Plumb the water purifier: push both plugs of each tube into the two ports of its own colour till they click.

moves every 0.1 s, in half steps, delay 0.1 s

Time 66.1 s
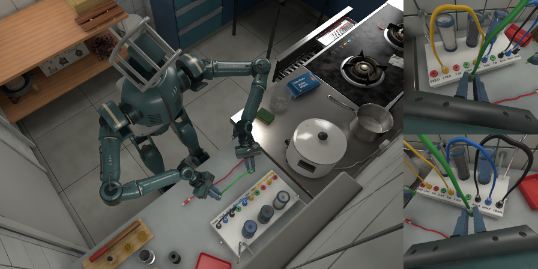C561 R507823347566568468460497409013e401772339 L544822378517568428402503479012e555768487

R549532488502506489500 L521532465490494502500
R540538485500504494500 L512538463496498502500
R533538484 L510538466
R529532489 L510534471
R519524491 L505522480
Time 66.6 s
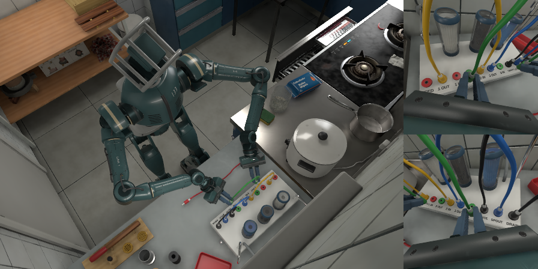C561 R517832344569564466456500410013e409780342 L548832368518564426403500476012e554775479

R511514494 L501512487
R506506497 L503506494
L501502499
hold
hold
hold
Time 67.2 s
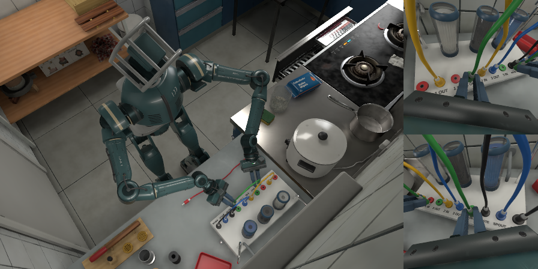C561 R519835343569564466456499410012e411781343 L548834367518564426403500476012e554776477

R501502499
R507502498
R513504495 L501502496
R518506492501500499500 L501502490
R521508492 L502504483500498500500
R520508493 L505506477
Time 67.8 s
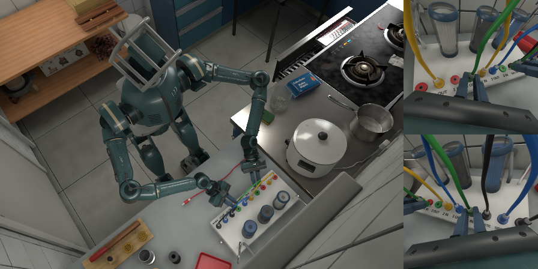C561 R523836341569564467456500410012e414782344 L549834364519564426403500475012e553776475

R514510494 L506510478
R508514497 L504512484
R504516498 L502514491e498502490
R501518499501500501500e504502501 L501516499e497504492
R497518500 L501520501e498506496
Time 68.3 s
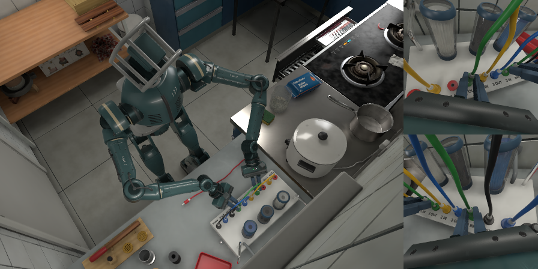C561 R525840340569564467457501410013e416784345 L550838361519564426403500475012e553778472

R497518500500500503500 L500520503501500501500e498506496
R497520500502500504500 L500520503504500501500e498506496
R497518500 L499522504
L499518504504498501500
hold
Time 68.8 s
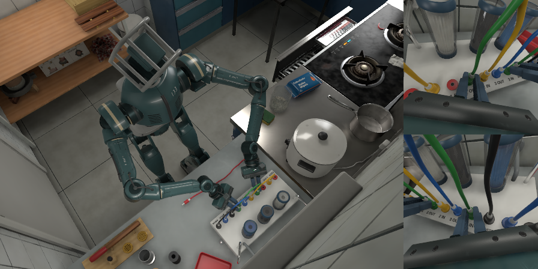C561 R525841340569564467457500410013e416784345 L550839361519564426403501475012e552779471

hold
R496522499503500506500 L500524506506500503500
R496530499 L500532506
R494538500503502508500 L502538507509500502500
R493542499 L500546508511498502500
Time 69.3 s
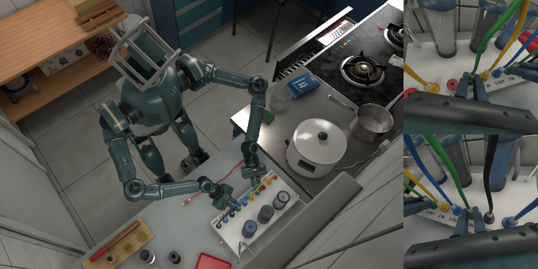C561 R525842340569564467457501410013e417785346 L550840361519564426403500475012e552780471

R493544499503500511500 L502548510511498502500
R492550500 L501550511513498504500
R490554499 L501554511
R490554499506502511500
hold
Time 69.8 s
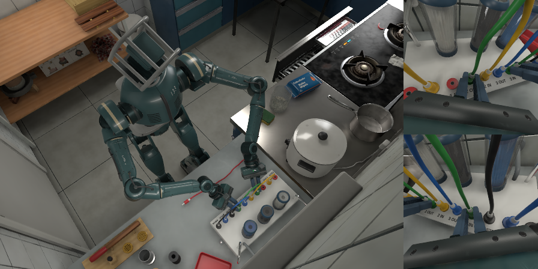C561 R525842340569564466457499410013e417786346 L550841361520564426403500475013e552781471

L501554511
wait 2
R493534499506502508500 L500536506510500501500
R496518499506502505500 L500518503507500501500
R499504499503500503500 L500504500503500500500
R500494500501500499500e500488497 L499494499500500500500e501490501
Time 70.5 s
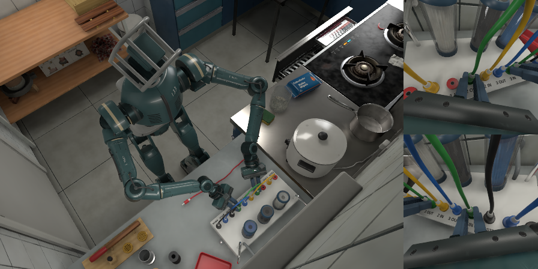C561 R525843340569564467457500410013e416786346 L550841361519564426403500475013e552781471

R501490499e497488497 L499492499
hold
hold
R500492500499500499517 L500494500497500500517
R500494500
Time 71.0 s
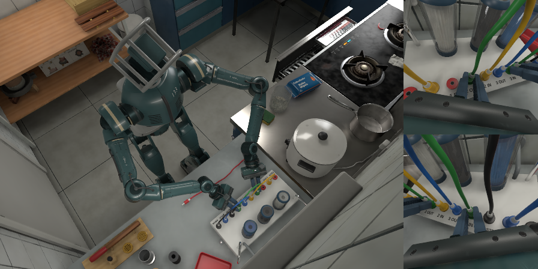C561 R525843340569565467457501410013e416785346 L550841361519565426403500475012e552780471

R497504503500500500500 L500496500
L500508503
R500506500
hold
hold
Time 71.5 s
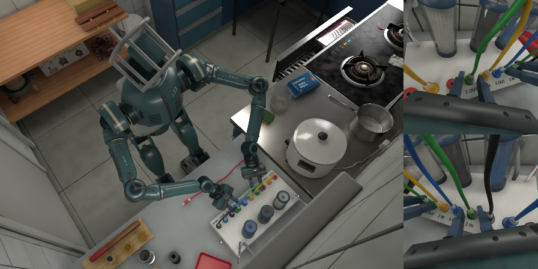C561 R525842340569564467457501410030e416785346 L550841361519564426403500475029e552780471

hold
hold
L500502500
R499502501
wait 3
R493496502 L499496504
R487490505 L496490513
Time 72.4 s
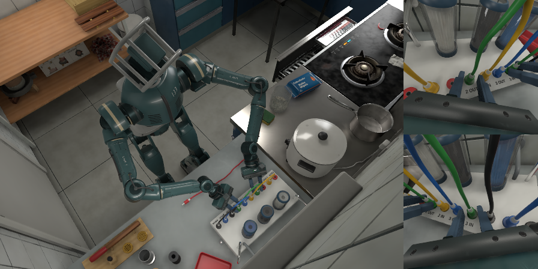C561 R524842341569564467457501410030e416785345 L549840362519564426403500475029e552780472

R478478510500500503500 L495480523503502500500
R469472513500498506500 L493474529504504498500
R464466513498494511500 L492468533510506495500
R461468513497490519500 L490468537517510494500
R462468512497486524500 L493470534524514492500
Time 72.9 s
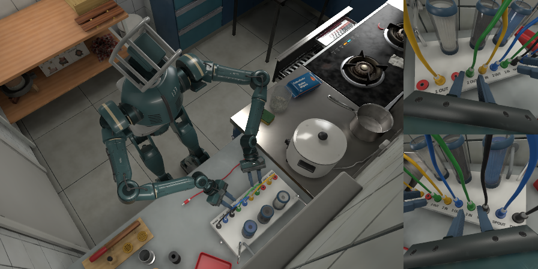C561 R516834344565570469460496408030e410778342 L548833369518569430402505480029e554773478

R464472510497484530500e501432493 L494474530528516490500e504442496
R465472509496482534500e507434498 L496476526529518492500e498442490
R466470507495482536500 L496476526531518490500
R466470507497482536500 L496476526529518489500
R465470506497482536500 L496474526531518490500
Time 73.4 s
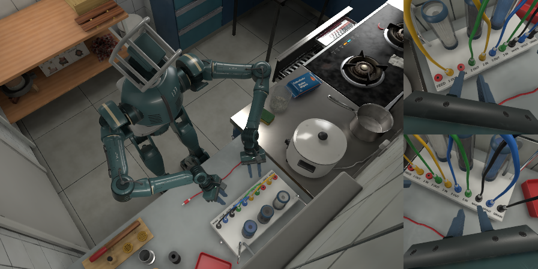C561 R507826346545586476479484404030e411762342 L546826377515584447401517499029e554759476

R462474509496482534500 L497476527531518490500
R459480509496482534500 L497478530532520489500
R455488508496482534500 L496484534532518489500
R452494508496482534500 L497488536532518489500
R449500508496482534500 L496494537531518490500
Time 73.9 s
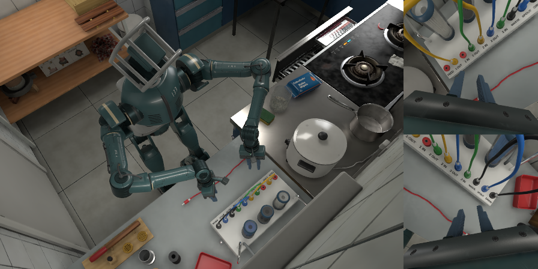C561 R494821349517596479504477403030e413754343 L545821387518595474406525524029e552752473

R449502508496482534500 L496498540529518489500
R448502510496482534500 L496502543529518489500
R451502509496482534500 L495502541531518490500
R452506508496484534500 L495504541531518490500
R454512506496484534500 L496506540529518489500
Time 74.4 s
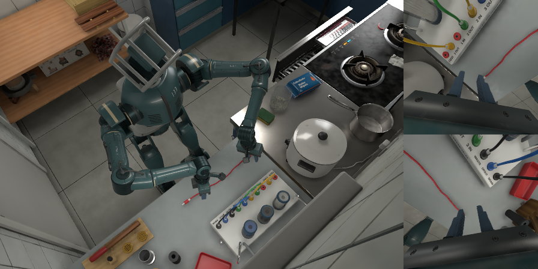C561 R480822352490597476527479406030e416751345 L544822398525597497415524547029e551748469

R456518506496482534500 L497512536531518487500e489486474
R461524505496482534500 L500518533532518489500
R463528505497482533500 L500522530531518490500
R463530505497482533500 L500524527531518490500
R463532505496482534500 L500526527529518489500
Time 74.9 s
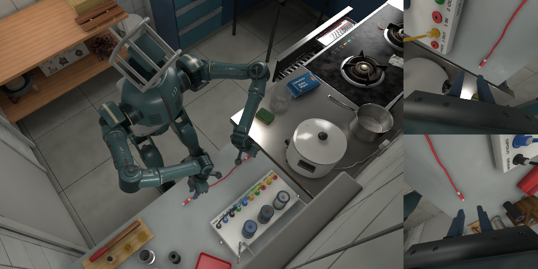C561 R470829353465588469548489413030e422753347 L544827406537591519427516566029e548747461

R465532503494484533500 L498526526529518489500
R469534504494486530500 L500526527531518490500
R475536504497486524500 L500526524529518489500
R483544504499490518500 L500530521525516490500
R490550502499494510500 L499536518522514493500
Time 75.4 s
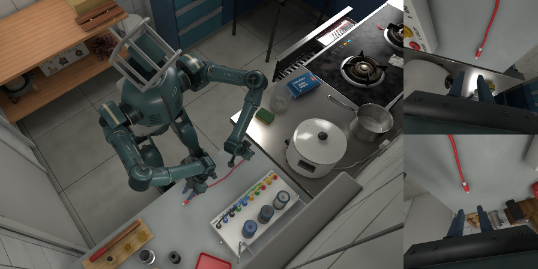C561 R463840354449577462560499420030e429760350 L544835413550580534440503580029e544750452

R497552503499498504500 L498544511515510495500
R502546504 L497550506510506495500
R503534503500500500500 L496550502e499548486
R501520501 L499544499e503546494
R500510500 L499532499
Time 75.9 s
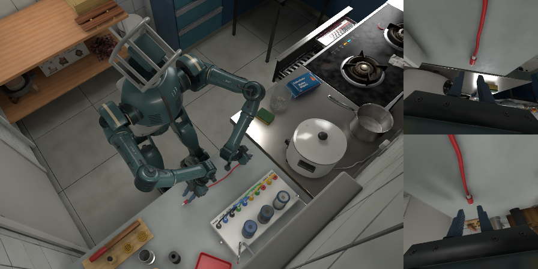C561 R463849355449577461560500420030e432767352 L543846414553576538443499582029e543761447

L499518499
L499508499
hold
hold
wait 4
R500498500
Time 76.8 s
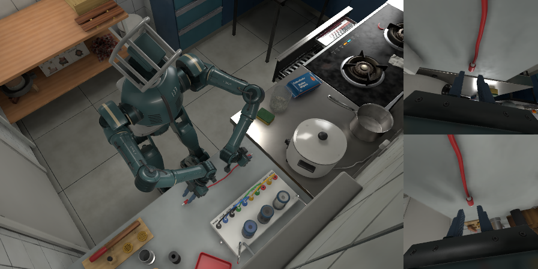C561 R463849355449577461560500420030e432767352 L543849414553576537443500582029e543762446

hold
hold
hold
R503506500 L500504500500498500500
R503512500 L499512499499496501500
R501520499501502501500 L499520499
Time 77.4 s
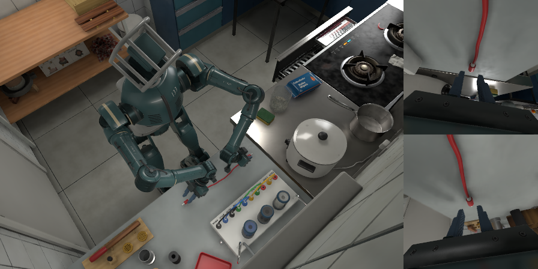C561 R463850355449577461560500420030e433768352 L543850414552577538441500581029e543763446

R501524499 L500522500499498501500
R500524497 L503524503
R497520497e503508503 L506522503500498500500e503524506
R497516497e504504504 L503516503e508526510
R499510499 L501508501e506518511
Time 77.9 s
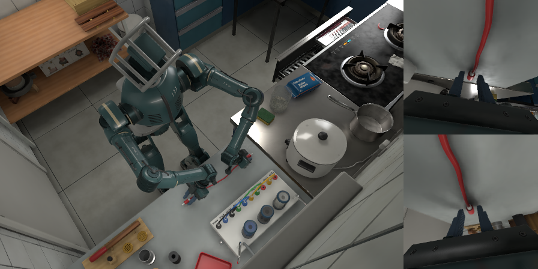C561 R463856354448576462559501420030e434771353 L544856414551577538440500580029e543768446

L500504500
R500500500
hold
hold
R500500500499500501471 L501500501500500500471
hold
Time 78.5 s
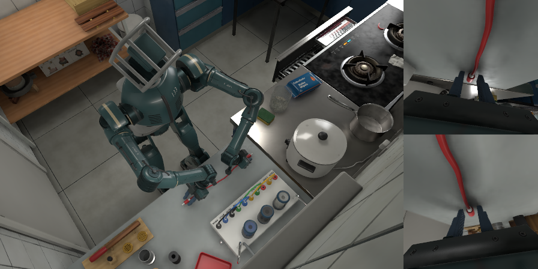C561 R463856354448576462559500420024e434771353 L544856414551577538440500580024e544770447

R500500500500500500500
hold
hold
hold
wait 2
R500488500 L500488500
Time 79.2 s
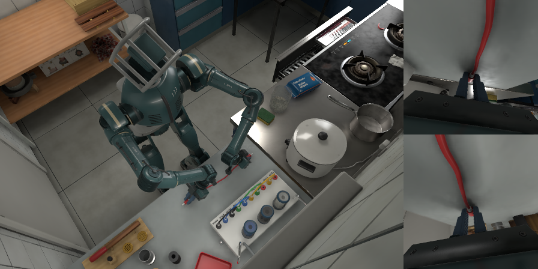C561 R463856354448576462559500420013e434771353 L544856414551577538440500580012e544770447

R500474500 L500472500
R503456500500502497500 L500454497497498500500
R504442501501502496500 L500440497496498502500
R511434502501506490500 L501436496490494505500
R520434505501508484500 L503438494483490506500
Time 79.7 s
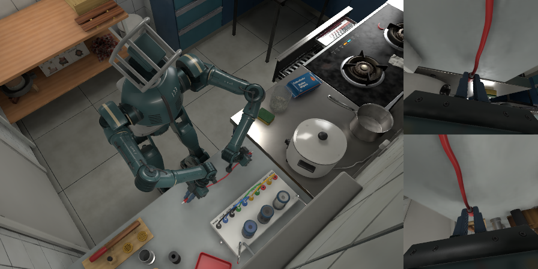C561 R464844354451579463558498418013e431763351 L544843414549579536439502579012e546762451

R530440506503512479500 L504450493478484507500
R536448508504514474500 L507462490472482507500
R540452507504516469500 L506468487469480510500
R541454508506516467500 L506468487468480511500
R541454508504516469500 L506468487469480510500
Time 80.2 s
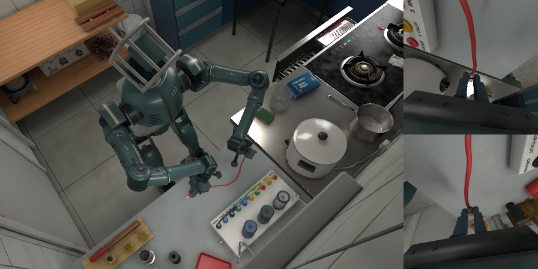C561 R474829356468590472545488411014e425754348 L545832411537590521426515565014e551756465

R543454506504516469500 L505468486468480509500
R544456508506516467500 L505468486468482509500
R544458508504516466500 L506466487469482510500
R546466509503516467500 L506468487469482510500
R550474510504516469500 L508466485469480510500
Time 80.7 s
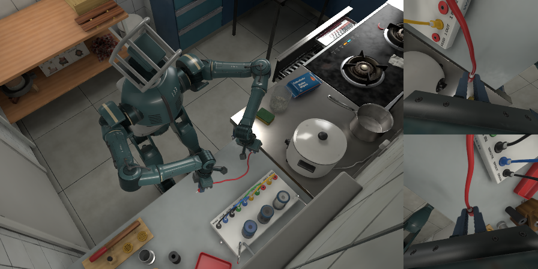C561 R485818358491597477528481406014e420750347 L547824408528596501415524547014e554755478

R554484514506516467500 L508466485469480510500
R557496517506516467500 L508466485469480510500
R562504518506516467500 L509468487468480509500
R563510520506516467500 L512474487468480509500e499500545
R563512520504516466500 L516486488469482510500
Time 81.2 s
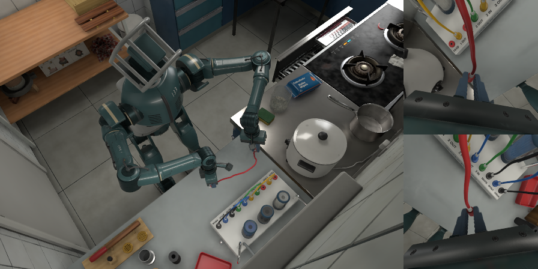C561 R500816362517597481507480402014e421753347 L549815404521595477406526522014e554755490

R563512520503516467500e519514506 L522496488469482510500
R563512520504514469500e520514508 L526506489469482510500
R563510520506516467500 L528514490469480510500
R560510520506516467500 L531516490469480510500
R562508518504516466500 L531516490468480509500
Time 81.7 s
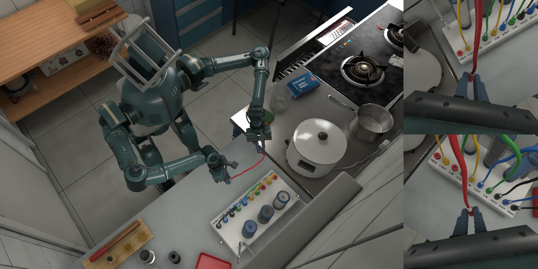C561 R519820367545587479484485402014e427758349 L556816400518586452402519496014e554760501

R562510518504516466500 L534516490468480509500
R562510516504516469500 L532516491468482509500
R560510514504514469500 L532514489469482510500
R559512513504514471500 L532516489471482508500
R554518509503512476500 L528520485475486507500
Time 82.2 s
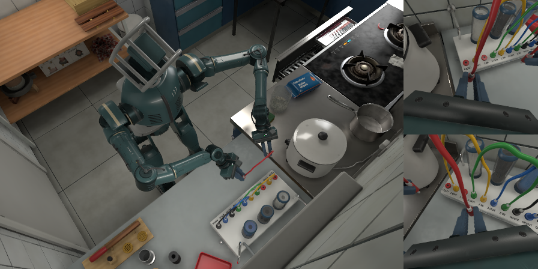C561 R536823371565571474467496406014e434768353 L565820397522570432403506475014e552766508

R550524505502508483500 L522528479482488505500
R547530496502506489500e528528526 L520536469489492503500
R542534490 L517540464
R535536488500500497500 L513538465
R528532490499500499500 L510534471
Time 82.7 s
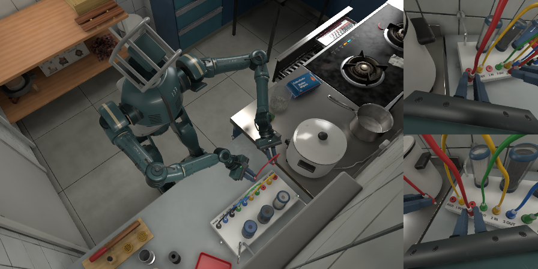C561 R547830370570565472463500407014e441776360 L570829390524564427405500469014e554772501

R521524492 L508524480
R514516494 L505514486
R506508497 L503506494
hold
hold
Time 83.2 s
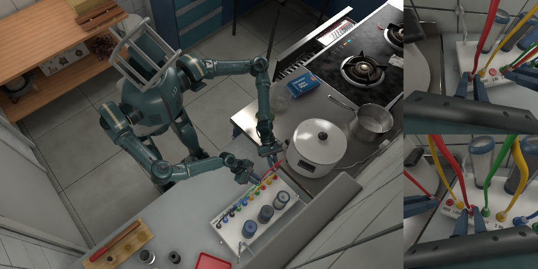C561 R551835369571565471463500407014e443779362 L572833386524564427405500469014e554774497

hold
hold
R504500498 L501502496e501496493
R510502495 L504502490e502494486
R517506494 L505504483
R521510492 L508508480
